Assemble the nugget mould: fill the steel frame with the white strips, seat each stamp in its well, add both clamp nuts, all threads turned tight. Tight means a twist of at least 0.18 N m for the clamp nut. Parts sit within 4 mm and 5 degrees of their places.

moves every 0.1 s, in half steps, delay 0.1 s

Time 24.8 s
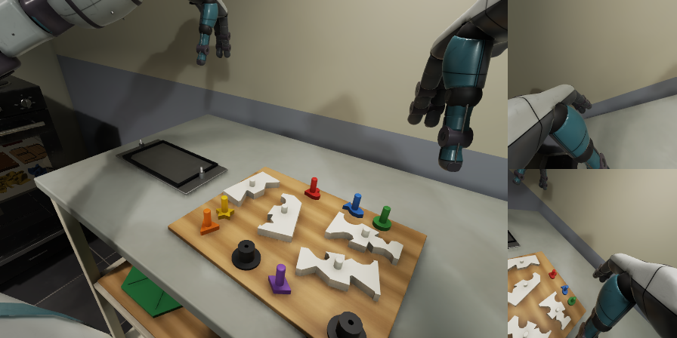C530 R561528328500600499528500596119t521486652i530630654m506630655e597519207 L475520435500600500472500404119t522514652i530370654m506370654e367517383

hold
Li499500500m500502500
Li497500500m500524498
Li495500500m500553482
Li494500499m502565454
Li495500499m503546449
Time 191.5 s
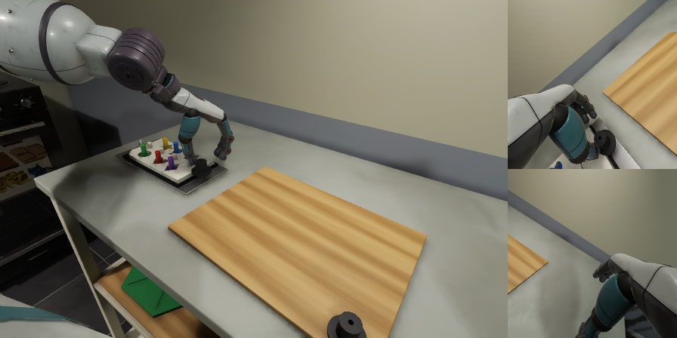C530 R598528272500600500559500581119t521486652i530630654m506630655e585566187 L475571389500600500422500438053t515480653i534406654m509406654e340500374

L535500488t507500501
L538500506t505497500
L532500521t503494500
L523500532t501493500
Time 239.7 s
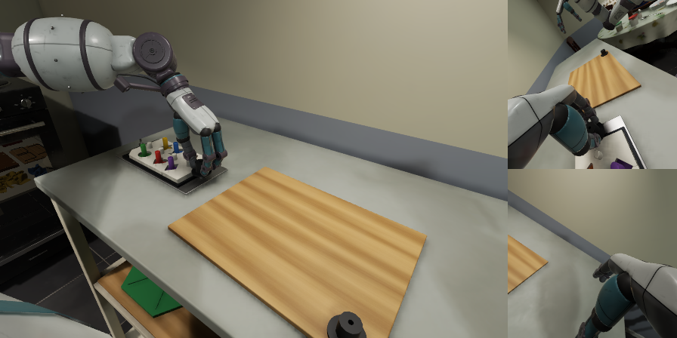C530 R598528272500600500559500580119t521486652i530630654m506630655e584566186 L472573385501600500416501554018t522461653i534421655m509425654e342520378

Le516500506
hold
hold
L500508498500516502500
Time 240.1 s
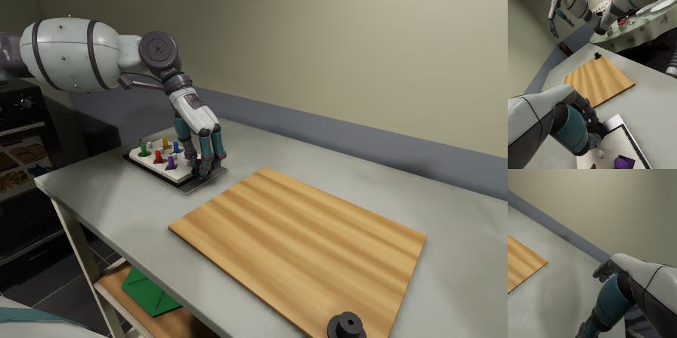C530 R598528272500600500559500581119t521486652i530630654m506630655e584566186 L472573385501600500418501558017t522461653i534421655m509425654e344520378

L500508498500530502500
L500508498500538502500e539512512
L498508498500536504500t498469488i497519493m499510496e537504510
L498508498500524504500
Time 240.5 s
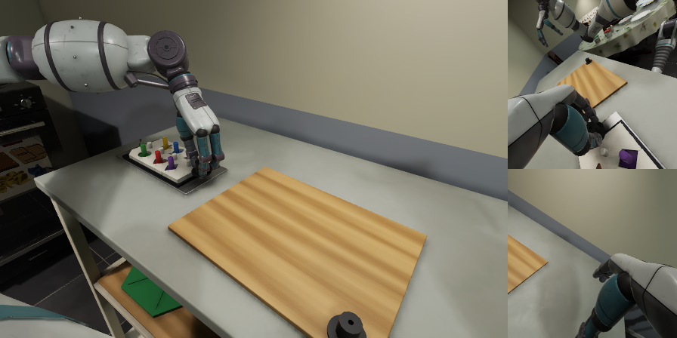C530 R598528272500600500559500580119t521486652i530630654m506630655e584566186 L472573385502600500432501574017t526461653i533420655m509427654e349522380

Lt495469488m500508497
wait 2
Lt496477492i499516495m500506498
Lt498492498i500505499m500502500
Lt500501500i500499500m500499500
L498508498500504502500
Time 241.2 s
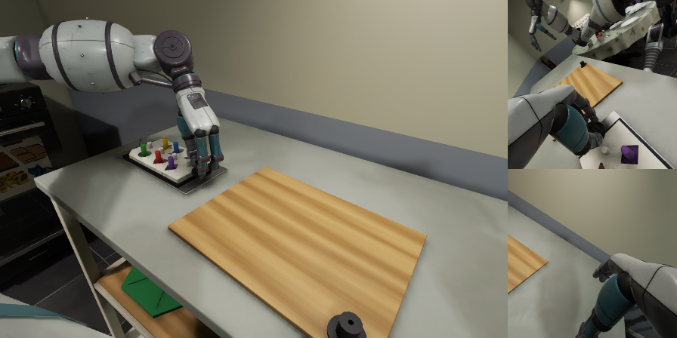C530 R598528272500600500559500580119t521486652i530630654m506630655e584566186 L472573385501600500435501576018t526462653i533420655m508427654e351522380

Lt500501500i500498500m500499500
Li500498500m500498500
Lt499503500i500495500m500496501
Lt498507500i500491500m501488501
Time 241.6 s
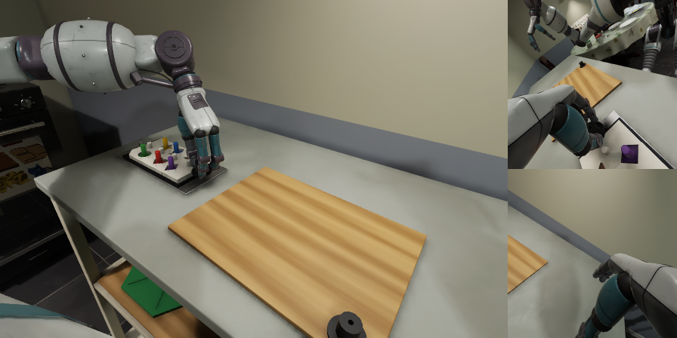C530 R598528272500600500559500580119t521486652i530630654m506630655e584566186 L472574385500600500436501577023t526464653i533416655m507425653e351522380

Lt496509500i500491500m502485502
Lt495508500i501497500m502485502
L500504500t496504500i501502500m502487503
L500494502t497503500i501504500
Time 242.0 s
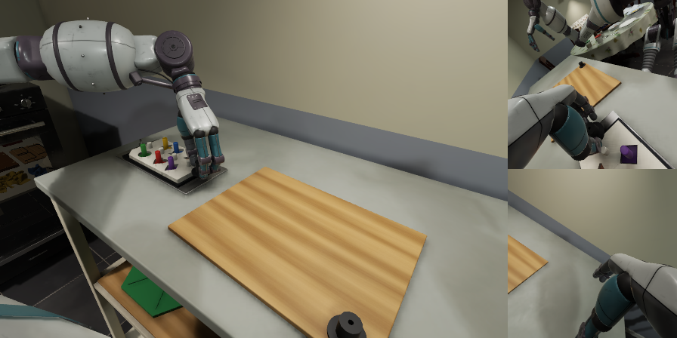C530 R598528272500600500559500581119t521486652i530630654m506630655e584566186 L472574385500600500436501577039t521470653i534411655m510411654e351522380

L500478502i500503500m500501501
L500454500t500501501m499506500
L505440492t501498500m499506499e506468499
L524450464500492500500e510466499
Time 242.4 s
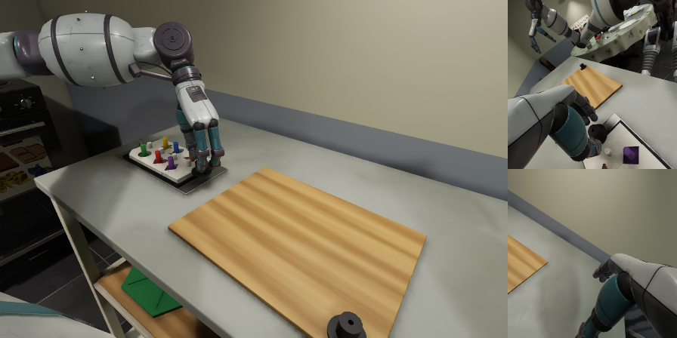C530 R598528272500600500559500581119t521486652i530630654m506630655e584566186 L472566385500600500436500577038t520472653i534414655m509413655e351519380

L547472432500484500500e512468499
L559490414500478500500e518476502
L562496408500476500500e524472500
L562498406500478498500e532470501
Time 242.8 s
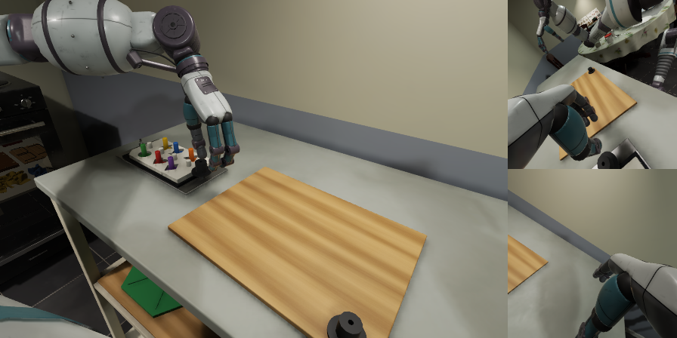C530 R598528272500600500559500580119t521486652i530630654m506630655e584566186 L482563369499600500426499568035t521470653i534414655m509414654e355513380

L564494406500478498500e536462502
L560506404498478498500e542466500
L564500406500478498500
L564500406500478498500
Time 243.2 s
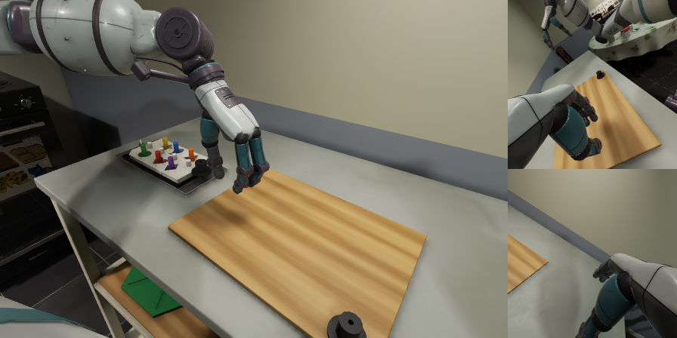C530 R598528272500600500559500581119t521486652i530630654m506630655e584566186 L495562350499600500417499555035t521470653i534414655m509414654e365503380

L562500406500476498500e561446492
L562500406500476496500e564436486
L562500406500478496500e572426479
L562502406498478498500e583424472
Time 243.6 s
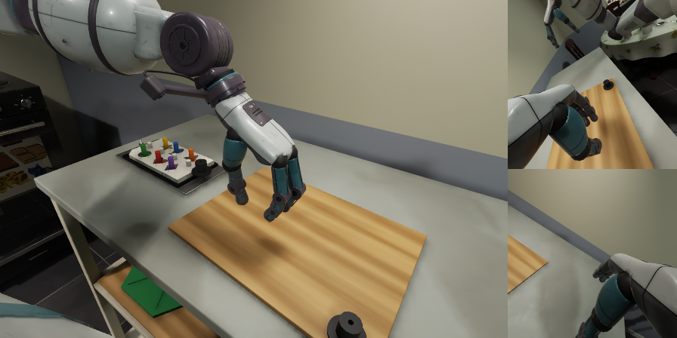C530 R598528272500600500559500580119t521486652i530630654m506630655e584566186 L508562331499600501409499541035t521470653i534414655m509414654e379491377

L564500406498478498500e590422465
L564502406500478498500e593462475
L562504406500478498500e596504488
L562510408500478498500e598512488
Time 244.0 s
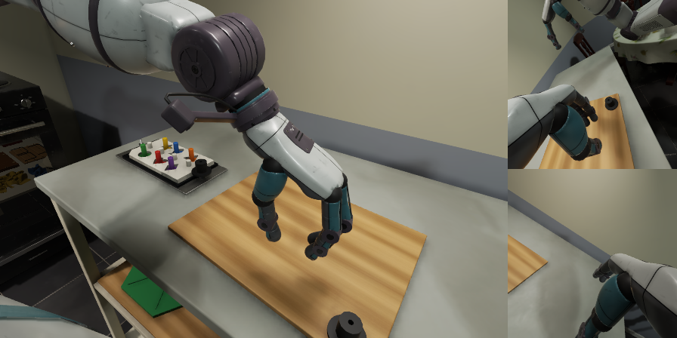C530 R598528272500600500559500580119t521486652i530630654m506630655e584566186 L521563312499600500403499526035t521470653i534414655m509414654e398482372

L559512414500478498500e600522486
L552518423500482498500e588520485
L540524440500486496500
L524524464500492496500
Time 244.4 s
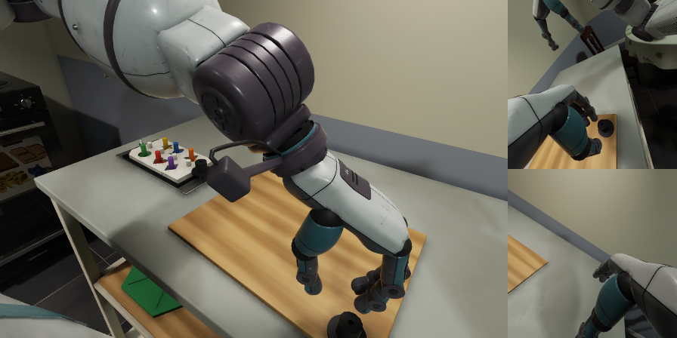C530 R598528272500600500559500580119t521486652i530630654m506630655e584566186 L531566296499600500401499513035t521470653i534414655m509414654e417485369

L510522483
L502512496
hold
hold
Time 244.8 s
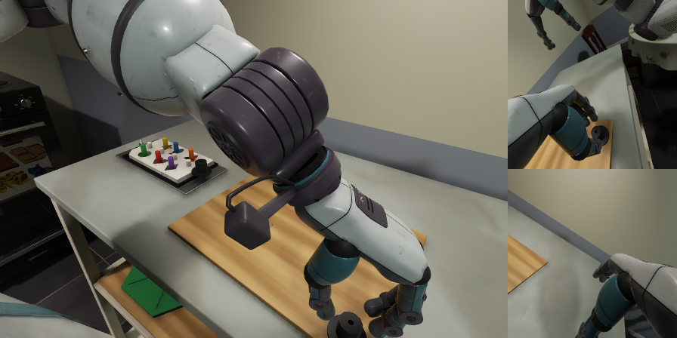C530 R598528272500600500559500581119t521486652i530630654m506630655e584566186 L532569294500600500401500512035t521470653i534414655m509414654e420486368

hold
L502506500
L502510500
L502516500
L502516500
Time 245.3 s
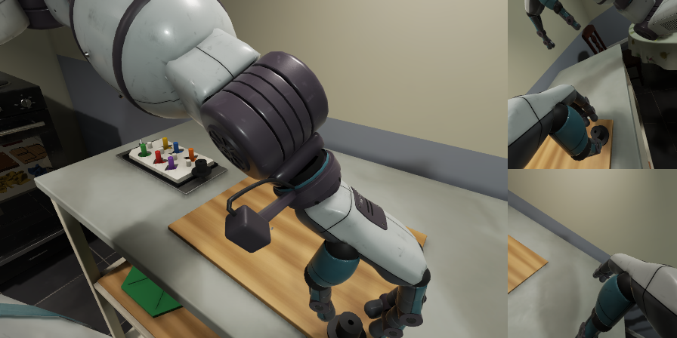C530 R598528272500600500559500580119t521486652i530630654m506630655e584566186 L533571294500600500401500512035t521470653i534414655m509414654e420488368

L500518500
L500516500
L500514500
L500508500
